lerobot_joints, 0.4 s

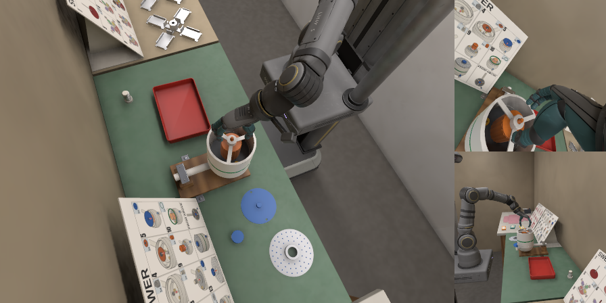R joints -16 4 26 104 -40 61 81, 428 210 231, 0 0 -100, 93 -37 0, 52, tips 12 7 104, 20 71 105, 6 71 105. Torso joints 500. Base. Camera 575 450 804, -19 -33 -92, -93 37 5
{"j1.pos": -16.5, "j2.pos": 3.6, "j3.pos": 26.1, "j4.pos": 104.4, "j5.pos": -40.0, "j6.pos": 60.7, "j7.pos": 80.5, "grip.pos": 65, "thumb_x.pos": 12.3, "thumb_y.pos": 6.6, "thumb_z.pos": 104.5, "index_x.pos": 20.5, "index_y.pos": 71.1, "index_z.pos": 105.2, "middle_x.pos": 5.7, "middle_y.pos": 71.3, "middle_z.pos": 105.0, "t1.pos": 500.2, "forward.pos": 0.0, "left.pos": 0.0, "turn_left.pos": 0.0}

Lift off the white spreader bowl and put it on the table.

{"j1.pos": -16.8, "j2.pos": 5.2, "j3.pos": 25.7, "j4.pos": 108.5, "j5.pos": -43.1, "j6.pos": 57.1, "j7.pos": 85.5, "grip.pos": 65, "thumb_x.pos": 12.5, "thumb_y.pos": 6.3, "thumb_z.pos": 104.5, "index_x.pos": 20.5, "index_y.pos": 71.2, "index_z.pos": 105.2, "middle_x.pos": 5.7, "middle_y.pos": 71.5, "middle_z.pos": 105.0, "t1.pos": 500.3, "forward.pos": 0.1, "left.pos": 0.1, "turn_left.pos": 0.0}
